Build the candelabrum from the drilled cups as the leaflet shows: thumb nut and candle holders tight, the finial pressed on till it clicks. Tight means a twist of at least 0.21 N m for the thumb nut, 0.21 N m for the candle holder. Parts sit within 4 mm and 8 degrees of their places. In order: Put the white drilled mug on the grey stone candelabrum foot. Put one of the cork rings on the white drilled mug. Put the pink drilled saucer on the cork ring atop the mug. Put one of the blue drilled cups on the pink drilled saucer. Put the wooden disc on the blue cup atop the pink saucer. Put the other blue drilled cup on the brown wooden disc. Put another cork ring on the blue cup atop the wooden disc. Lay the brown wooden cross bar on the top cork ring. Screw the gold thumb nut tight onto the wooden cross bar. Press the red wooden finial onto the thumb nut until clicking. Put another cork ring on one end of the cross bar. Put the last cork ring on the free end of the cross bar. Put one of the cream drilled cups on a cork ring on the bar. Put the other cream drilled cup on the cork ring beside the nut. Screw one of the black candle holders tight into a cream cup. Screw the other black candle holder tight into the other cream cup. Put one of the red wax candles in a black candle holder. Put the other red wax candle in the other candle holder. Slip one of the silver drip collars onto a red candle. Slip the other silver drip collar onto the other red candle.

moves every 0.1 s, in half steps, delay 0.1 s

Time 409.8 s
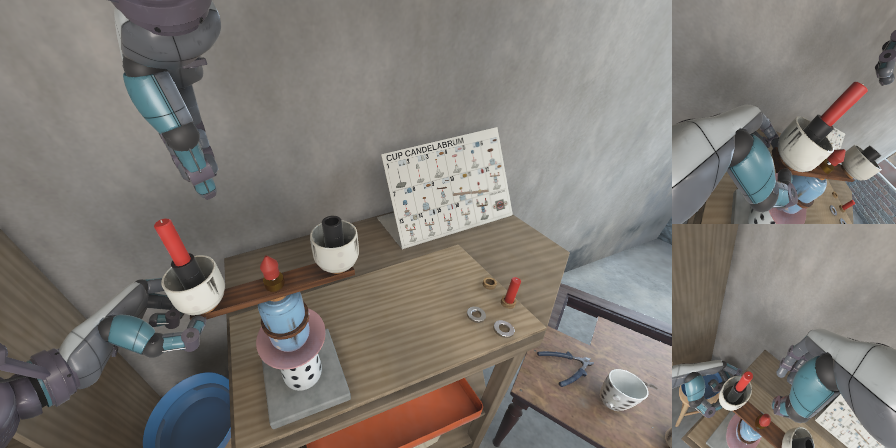C536 R464537332500600500454500589032t522532653i534585654m509585654e591481336 L442591325589537528530500405020t524470633i525416635m509445578e452615192

R601550531e598524534
R600550533e599526530
R600550533e600528526
R600550533e600530521
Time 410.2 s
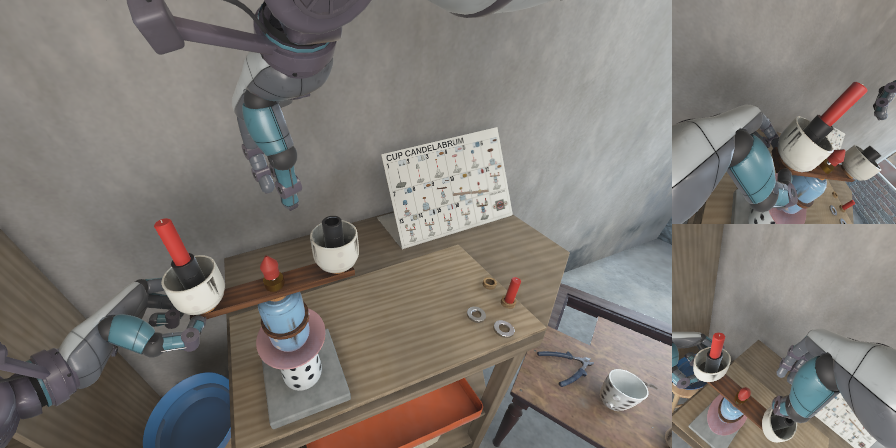C536 R484547338499600500454500589032t522532653i534585654m509585654e612487342 L442591324589537528530500405020t524470633i525416635m509445578e452615192

R600548533e602530516
R600550533e600536512
R600550533e604538508
R600552533e605540504
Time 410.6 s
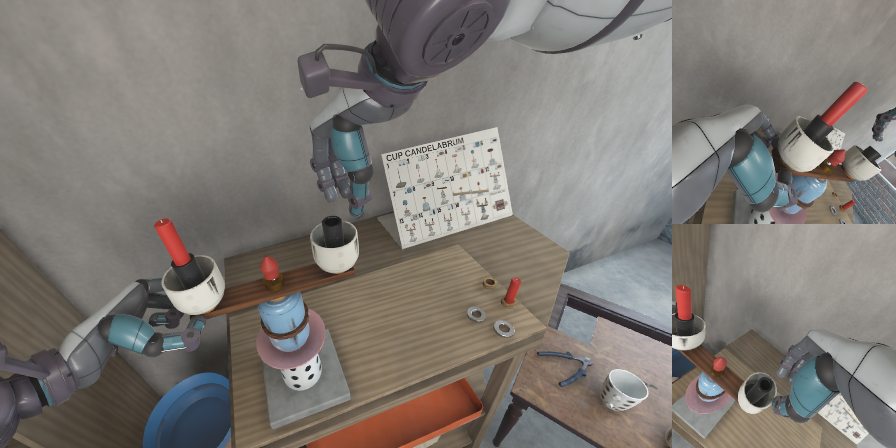C536 R505557345500600500454500589032t522532653i534585654m509585654e633494344 L442591324589537528530500405020t524470633i525416635m509445578e452615192

R600548533e606540497
R601552531e604542492
R598548532e605542486
R598554532e605546481
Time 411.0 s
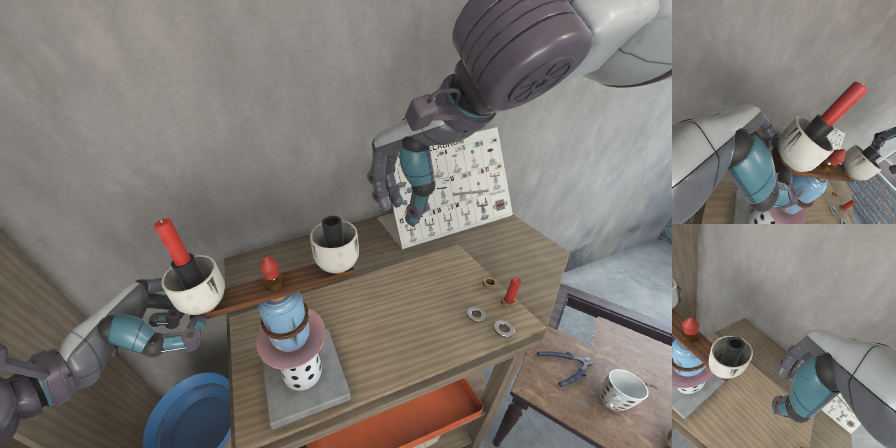C536 R523567350500600500454500589032t522532653i534585654m509585654e650500344 L442591324589537528530500405020t524470633i525416635m509445578e452615192

R597558531e603552478
R595564530e594550473
R593566529e592548467
R590570527e587548465
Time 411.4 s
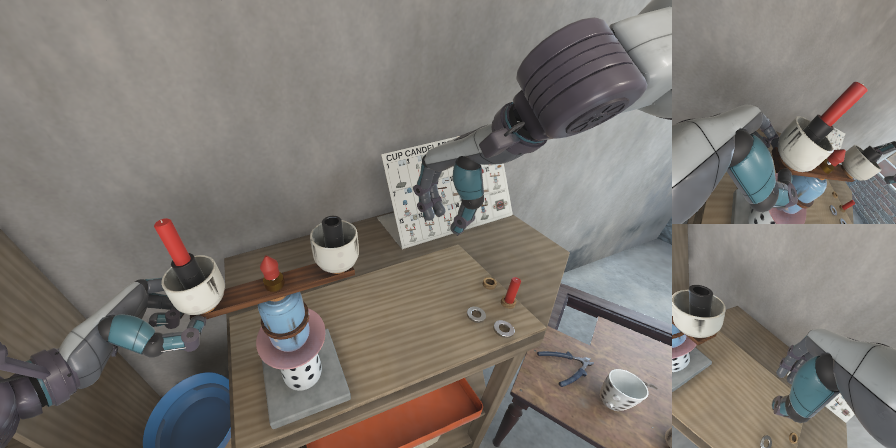C536 R543578357500600500454500589032t522532653i534585654m509585654e670510339 L442591324589537528530500405020t524470633i525416635m509445578e452615192

R588572526e582550462
R585576527e578548460
R583576526e575544456
R583578526
